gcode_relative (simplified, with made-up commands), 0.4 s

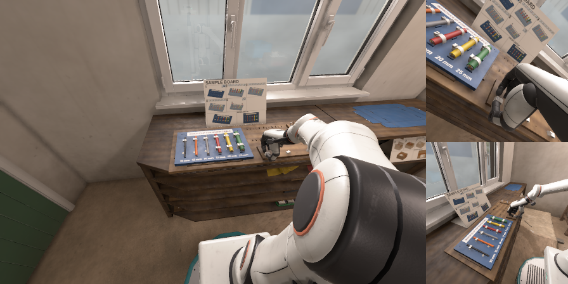R 489 -189 36, -1 1 -100, 100 1 -1, 7, tips 25 46 154, 25 87 157, 9 62 105, -14 57 94, -31 55 85. Base. Head -7 42. Camera 24 145 578, 74 -9 -67, -12 -99 0

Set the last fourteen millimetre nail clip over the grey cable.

G91 G1 X0.2 Y0.1 Z-0.7 A0.0 B0.0 C0.0 S1.0
M100 (thumb) -0.1 5.0 0.9
M100 (index) 1.1 -5.5 0.2
